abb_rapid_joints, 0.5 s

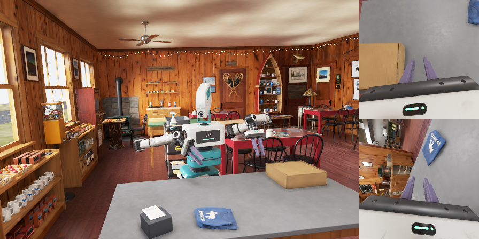R joints 77 76 -61 135 -122 55 137, 517 -213 219, 82 33 -47, -44 -17 -88, 30. L joints 125 51 -102 111 -88 82 60, 511 220 211, 47 0 -88, -1 -100 0, 30. Torso joints 255. Base. Camera 1840 -730 672, -95 28 -13, 29 96 -4
T_ROB_R: MoveAbsJ [77.1,76.2,-61.5,135.4,-121.7,55.2,136.6], vmax, fine, tool0;
T_ROB_R: g_MoveTo 30.0;
T_ROB_L: MoveAbsJ [125.1,50.7,-102.2,111.5,-88.0,82.2,59.8], vmax, fine, tool0;
T_ROB_L: g_MoveTo 30.0;
Set_torso [255.4];
Set_base [0.0,0.0,0.0];

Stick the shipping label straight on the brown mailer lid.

T_ROB_R: MoveAbsJ [75.6,79.9,-61.4,133.9,-119.9,50.9,133.1], vmax, fine, tool0;
